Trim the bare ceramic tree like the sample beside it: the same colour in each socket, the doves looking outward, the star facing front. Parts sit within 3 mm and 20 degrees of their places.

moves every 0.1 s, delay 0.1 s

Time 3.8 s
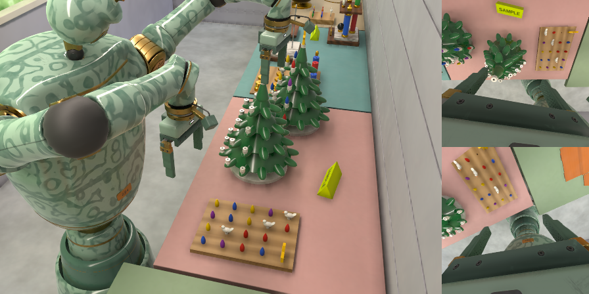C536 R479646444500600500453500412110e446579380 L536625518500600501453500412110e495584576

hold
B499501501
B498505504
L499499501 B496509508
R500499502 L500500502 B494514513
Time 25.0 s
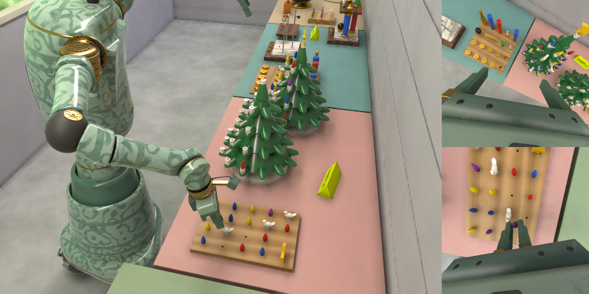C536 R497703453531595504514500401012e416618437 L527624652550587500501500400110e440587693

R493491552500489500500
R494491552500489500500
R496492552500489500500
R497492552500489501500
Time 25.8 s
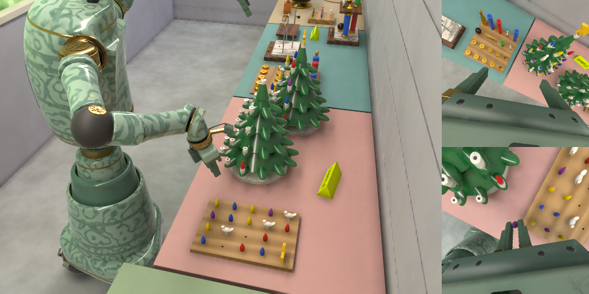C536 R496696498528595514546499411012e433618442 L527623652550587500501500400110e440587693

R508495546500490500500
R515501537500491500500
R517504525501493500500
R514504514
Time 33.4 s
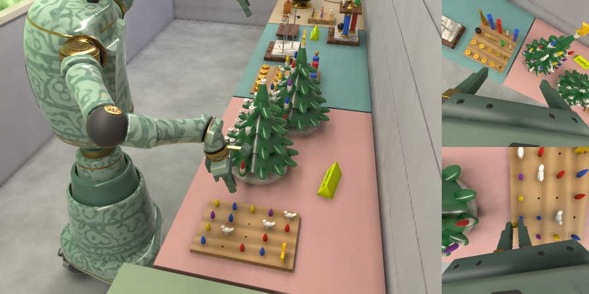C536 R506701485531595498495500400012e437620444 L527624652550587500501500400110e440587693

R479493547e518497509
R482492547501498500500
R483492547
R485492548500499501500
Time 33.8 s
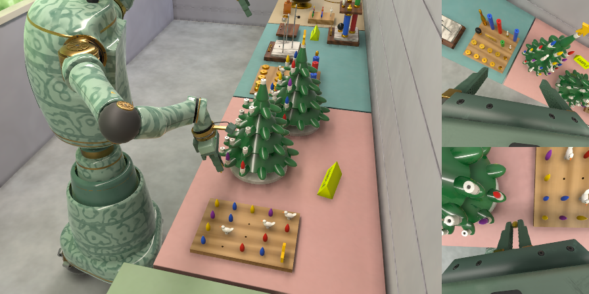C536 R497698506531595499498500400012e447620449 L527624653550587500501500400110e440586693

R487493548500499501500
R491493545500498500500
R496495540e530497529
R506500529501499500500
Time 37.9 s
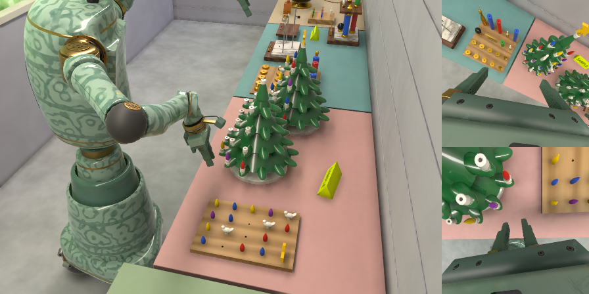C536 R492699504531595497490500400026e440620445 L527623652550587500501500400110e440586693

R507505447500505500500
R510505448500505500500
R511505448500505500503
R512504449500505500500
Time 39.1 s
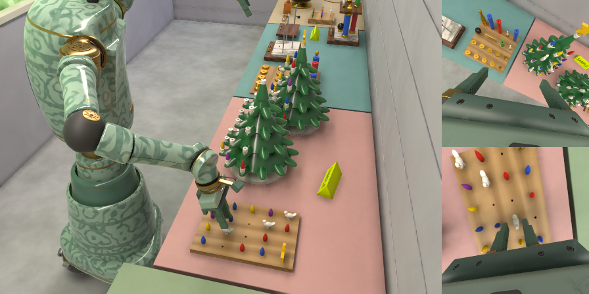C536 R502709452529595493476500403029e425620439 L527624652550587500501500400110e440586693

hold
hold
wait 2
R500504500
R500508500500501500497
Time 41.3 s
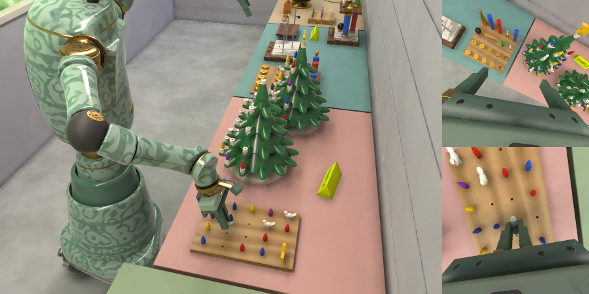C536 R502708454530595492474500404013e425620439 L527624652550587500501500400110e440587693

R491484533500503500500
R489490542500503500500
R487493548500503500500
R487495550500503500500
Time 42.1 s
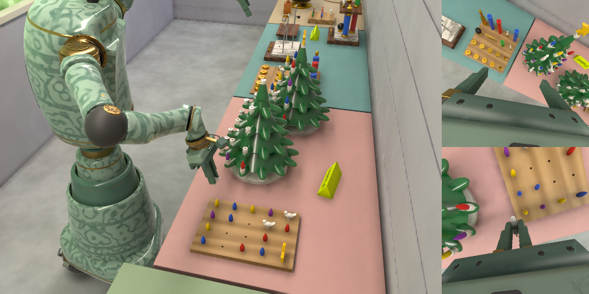C536 R493700494529595489464500407013e439620445 L527624652550587500501500400110e440586693

R493494551500503500500
R495494551501503500500e542499531
R496494551501504500500
R498494551500504501500
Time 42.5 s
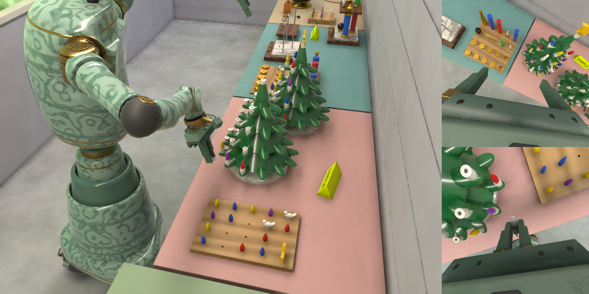C536 R491698517529595487460500408013e458620458 L527624652550587500501500400110e440587693

R500494551500503501500
R503494551500503500500
R506494550501503500500
R511494546501503500500
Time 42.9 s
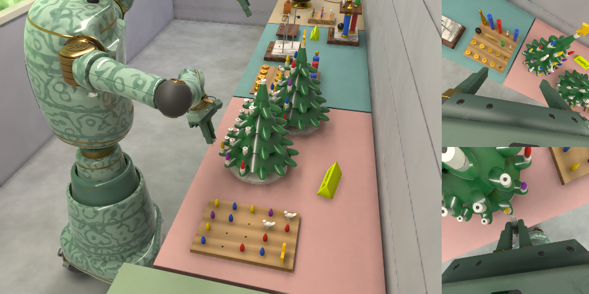C536 R493695540527595486455499411013e473619479 L527624653550587500501500400110e440587693

R515495539500503500500
R519500523500503500500
R522504508501502499500
R518505498501501499500
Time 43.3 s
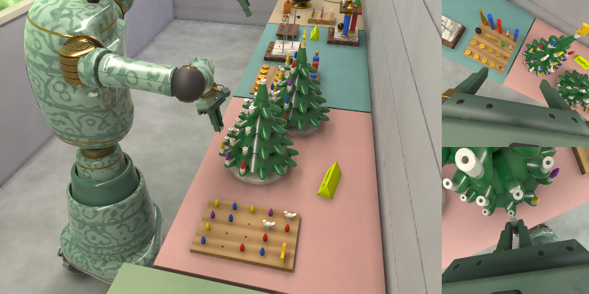C536 R501695551527595484451499413013e478619491 L527624653550587500501500400110e440587693

R512504494
R506503496
R503501498
hold
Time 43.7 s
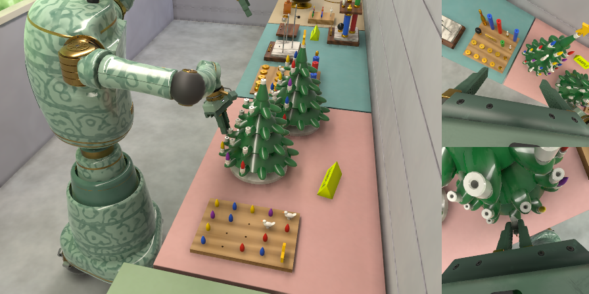C536 R504697549527595485451500413013e478621490 L527624653550587500501500400110e440587693

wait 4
R499500500
R499501501
R499502501
R500503499
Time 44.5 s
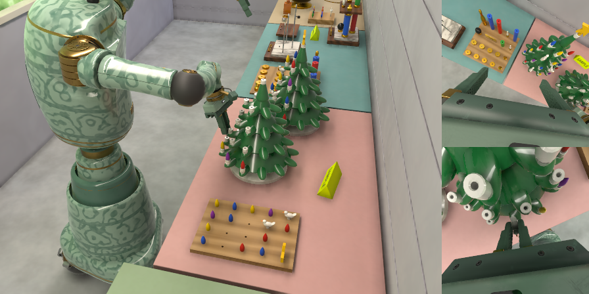C536 R504697550527595485451500413013e478621490 L527624652550587500501500400110e440587693

R500504499
R500505499
R500506500
R499506500
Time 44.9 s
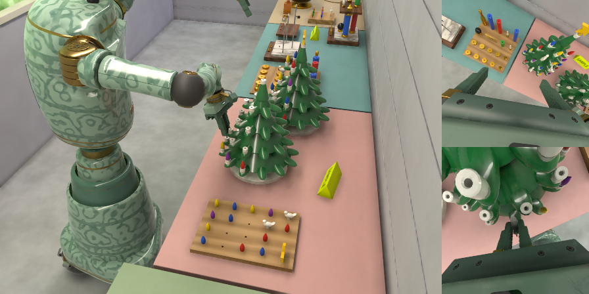C536 R505699549527595485451500413013e477623490 L527624653550587500501500400110e440587693

R499504500
hold
hold
R499499500500500500512
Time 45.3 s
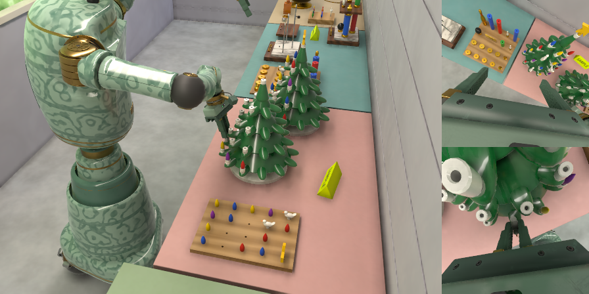C536 R505701549527595485451500413013e477623490 L527624653550587500501500400110e440587693

hold
hold
hold
R499499501
R494496503
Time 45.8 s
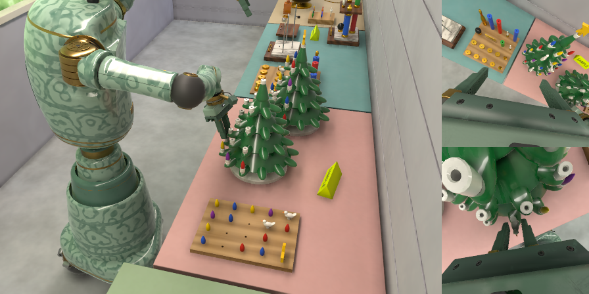C536 R504701549527595485451500413025e477623491 L527624652550587500501500400110e440587693

R488492505
R481489504
R476489499
R478493483
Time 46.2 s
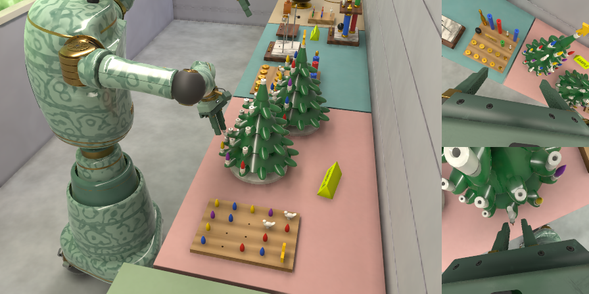C536 R497697551527595485451500413025e478620491 L527624653550587500501500400110e440587693

R483498466
R488502454
R494504448
R500504446
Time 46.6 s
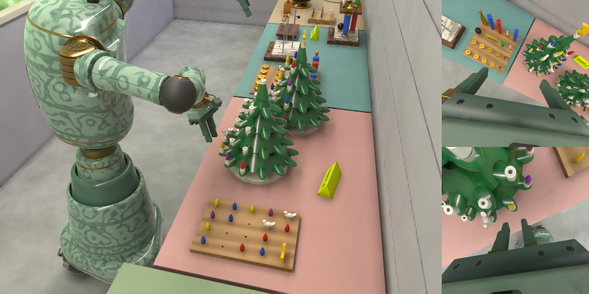C536 R492697532527595485451500413025e469620473 L527624652550587500501500400110e440587693

R506504447
R512504448
R516504449
R519504450
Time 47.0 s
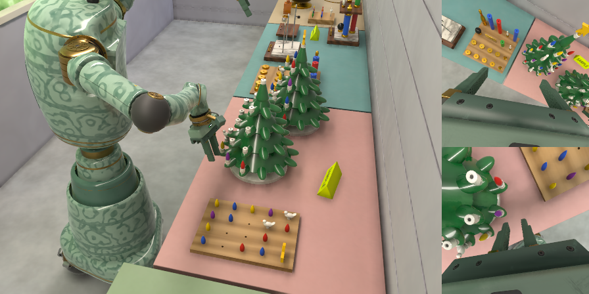C536 R496699509527595485451500413025e454620455 L527624652550587500501500400110e440587693

R521503451
R522503451
R523504451
R524503452e487497492
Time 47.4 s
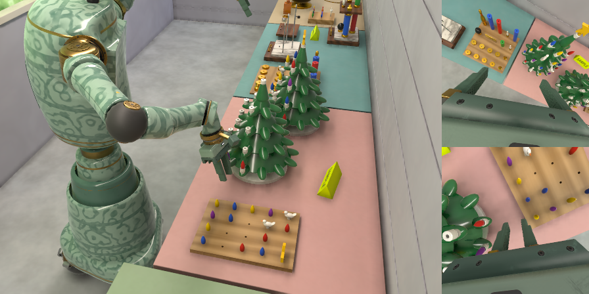C536 R506701487526595485451500413025e444621447 L527624652550587500501500400110e440587693

R525503453e492497495
R526503453e495499497
R526503453e500502500
R527503454e504502503
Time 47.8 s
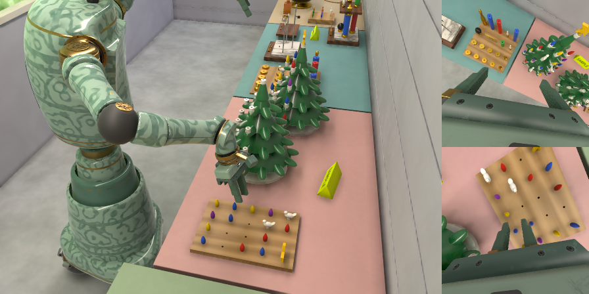C536 R517703466526595485451500413025e442620446 L527624652550587500501500400110e440587693

R527504456
R525507460
R521510467
R512511481
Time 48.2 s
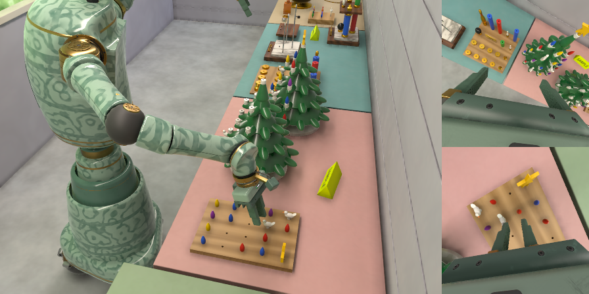C536 R528706448527595485451500413025e447623450 L527624652550587500501500400110e440586693

R505511493
R501507499
R500503500
R500501501
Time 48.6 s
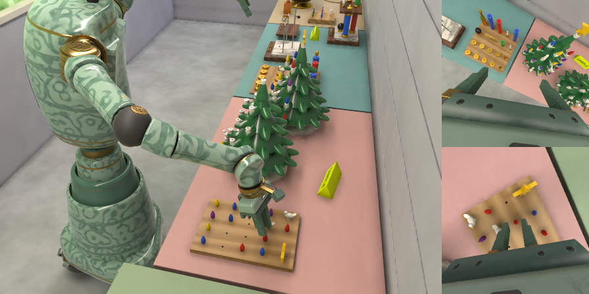C536 R529709446527595485451500413025e449625451 L527624652550587500501500400110e440586693

hold
hold
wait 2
R499503500
R499508500
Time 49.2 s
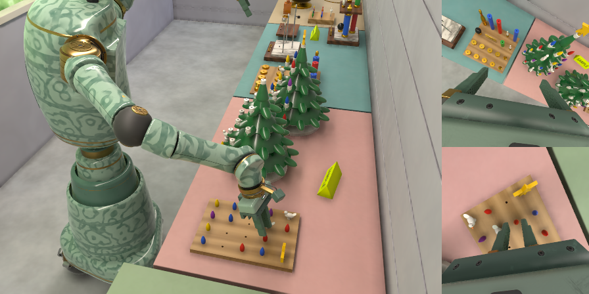C536 R529709446527595484451500413025e449625451 L527624652550587500501500400110e440586693

R500513500
R500516500501500500497
R500514501
R500509500500500500492
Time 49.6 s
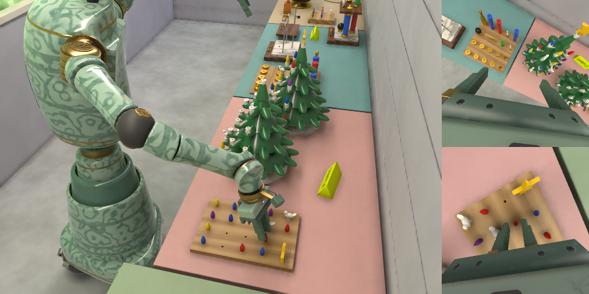C536 R529715446527595485451500413022e450629453 L527624652550587500501500400110e440586693

R499504500
R499502500
hold
hold
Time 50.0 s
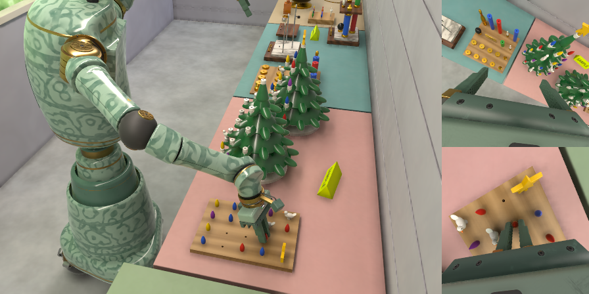C536 R529718446527595485451500413014e451629454 L527624652550587500501500400110e440586693

R500499500500500500492
hold
R499498500
R499493500
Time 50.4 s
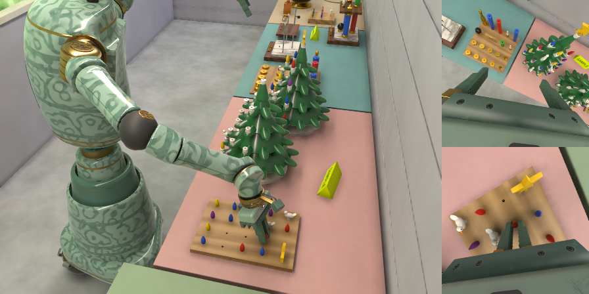C536 R529717446527595485451500413012e451629454 L527624652550587500501500400110e440586693

R499485500
R499473501500502500500
R497465504500503500500e492481491
R492469514500503500500
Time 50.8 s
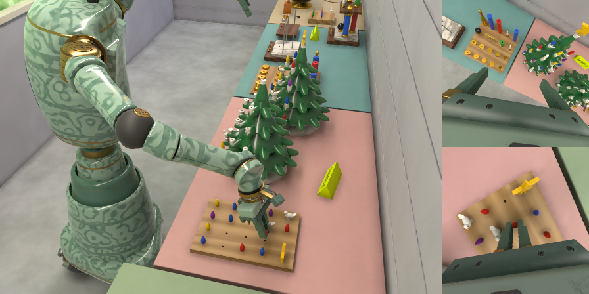C536 R529709446527595484450500414012e448624450 L527624652550587500501500400110e440586693

R485479525500503500500
R479489535500504500500
R476495543500504500500
R474497547500504501500
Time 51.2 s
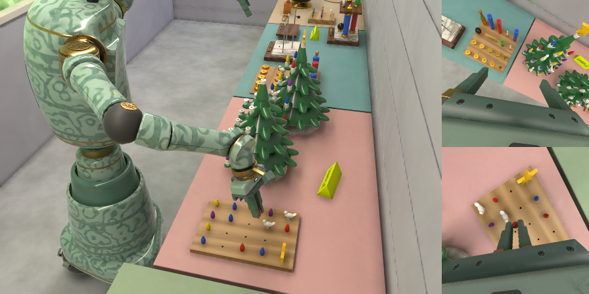C536 R522701459526595483445500416012e443620447 L527624652550587500501500400110e440586693

R473497547500505501500
R473497547501505500500e507496504
R474497547501504500500
R474497548500504501500
